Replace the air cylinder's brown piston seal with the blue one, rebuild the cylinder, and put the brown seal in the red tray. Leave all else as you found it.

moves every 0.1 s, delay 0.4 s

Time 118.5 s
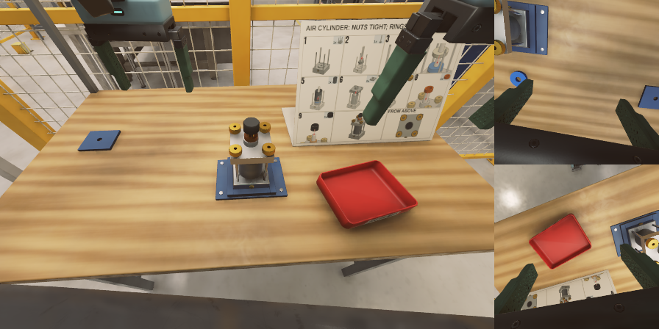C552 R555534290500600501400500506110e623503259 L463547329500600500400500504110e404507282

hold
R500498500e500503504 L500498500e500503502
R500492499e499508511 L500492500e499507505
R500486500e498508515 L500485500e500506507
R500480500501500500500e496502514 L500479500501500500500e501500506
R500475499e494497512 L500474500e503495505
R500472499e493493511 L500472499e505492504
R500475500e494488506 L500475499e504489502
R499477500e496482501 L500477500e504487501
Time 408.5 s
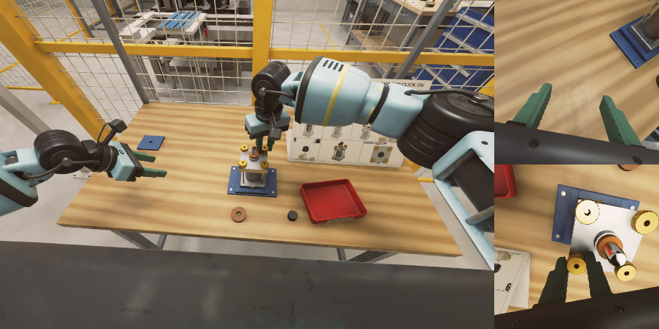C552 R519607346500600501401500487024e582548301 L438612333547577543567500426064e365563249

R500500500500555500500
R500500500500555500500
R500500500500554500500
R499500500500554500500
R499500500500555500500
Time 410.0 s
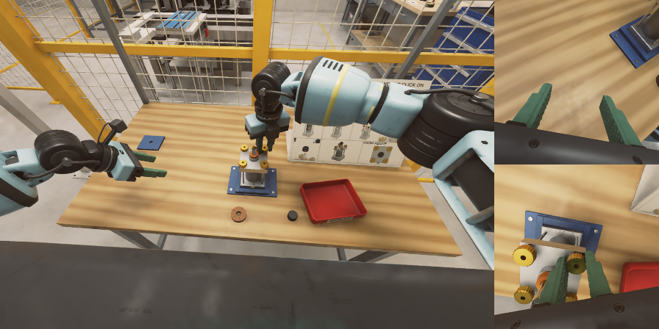C552 R519608346500600500599500514024e582548301 L438612333547577543567500426064e365563249

R500500500500554500500
R500500500500555500500
R500500500500555500500
R500500500500551500500
R500500500500532500500
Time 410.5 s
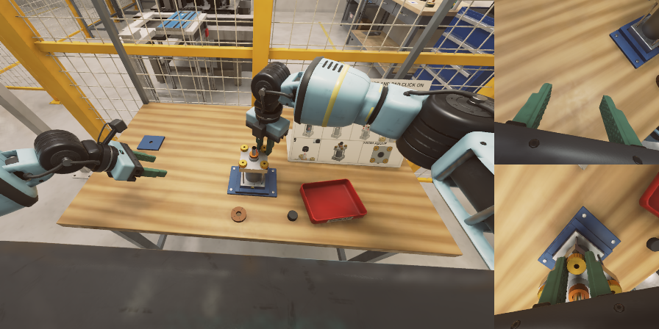C552 R519608346500600501561500421024e582549301 L438612333547577543567500426064e365563249

hold
hold
hold
R500500500500477500510
R500500500500453500505
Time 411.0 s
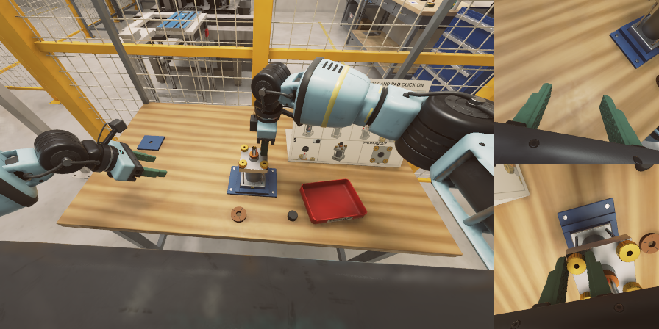C552 R519608346500600500485500401024e582549301 L438612333547577543567500426064e365563249

R500500500500446500500
R500500500500446500500
R500500500500445500500
R500500500500445500500
R500500500500445500500
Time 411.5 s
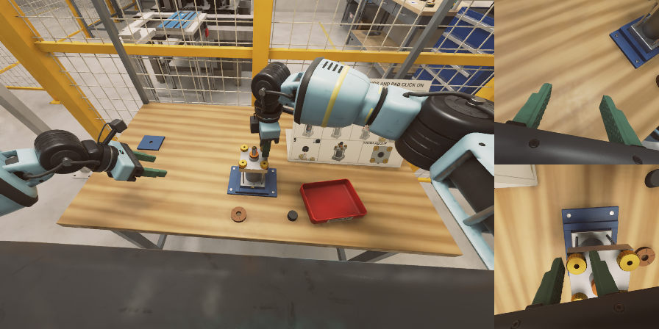C552 R519608346500600500530500405029e582549301 L438612333547577543567500426064e365563249

R500500500500445500500
R500500500500445500500
R500500500500445500500e500496500
R500500500500446500500
R500500500500446500500
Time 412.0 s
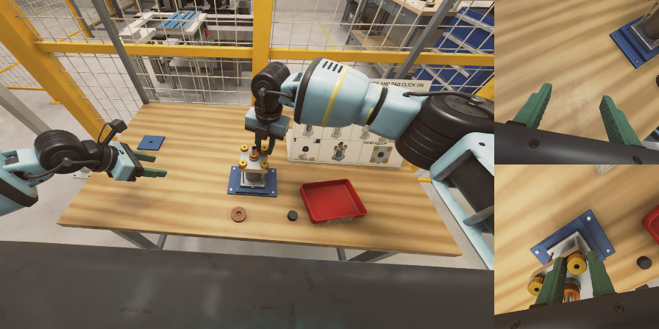C552 R519608346500600500598500478029e582549301 L438612333547577543567500426064e365563249

R500500500500445500500
R500500500500445500500
R500500500500446500500
R500500500500446500500
R500500500500445500500
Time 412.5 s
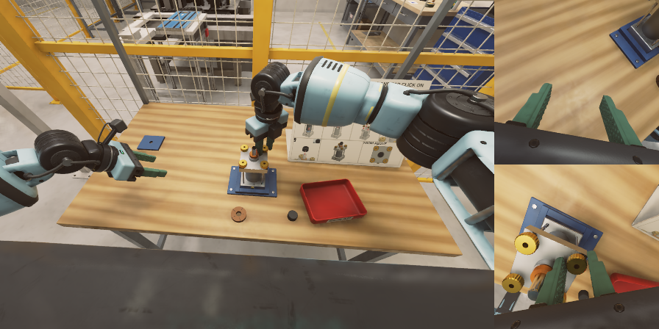C552 R519608346500600501568499574029e582548302 L438613333547577543567500426064e365563249

R500500500500445500500
R500500500499445500500
R500500500499446500500
R500500500500446500500
R500500500500445500500
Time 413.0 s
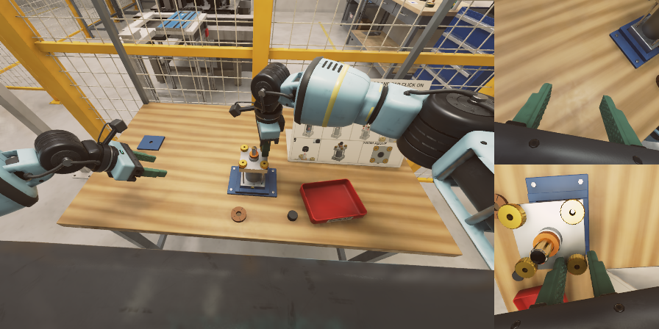C552 R519608346500600501470499595029e582548301 L438612333547577543567500426064e365563249

R500500501500445500500
R500500500500445500500
R500500500500445500500
R500500500500449500471
R500500500500470500500
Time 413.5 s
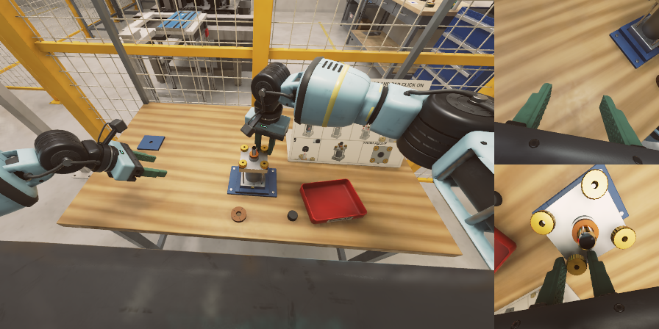C552 R519608346500600501402500522029e582548301 L438612333547577543567500426064e365563250

R500500500500495500500
R500500500500523500500
R500500500500545500500
R500500500500554500500e499497500
R500500500500555500500
